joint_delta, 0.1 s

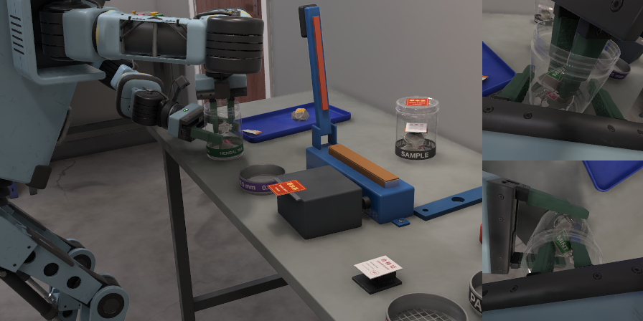R joints 114 60 -96 130 -98 84 6, 388 -251 67, -1 0 -100, 90 -44 -1, 24. L joints 82 -1 -101 99 -24 -48 -97, 389 -258 54, 53 -82 -21, -84 -54 1, 81. Torso joints 380. Base. Camera -311 -1431 527, 49 79 -37, 83 -55 -6

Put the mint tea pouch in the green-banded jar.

R487501495497484491498499 L500499498498500499499494 B500500500
